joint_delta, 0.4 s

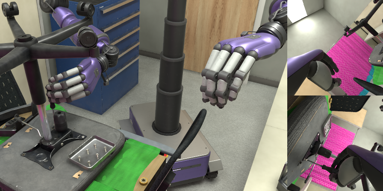R joints -25 39 -22 112 -64 -81 28, 441 -719 906, 5 -98 -21, 100 3 9, 26, tips 26 55 217, 37 106 219, 7 109 219, -22 104 212, -48 107 191. L joints 75 1 -90 47 -43 21 105, 952 -255 1122, 31 -46 -83, -19 83 -52, 30, tips 26 -54 218, 37 -110 219, 7 -110 219, -22 -111 213, -48 -115 191. Torso joints 687. Camera 1647 -705 1605, -81 26 -52, 29 96 2

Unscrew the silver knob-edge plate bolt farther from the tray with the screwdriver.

R404623488515442606635485t503527492i499480493m500496499r500497499l500501500 L499499502498500501497501t500500500i500500500m500500500r500500500l500499500 T501
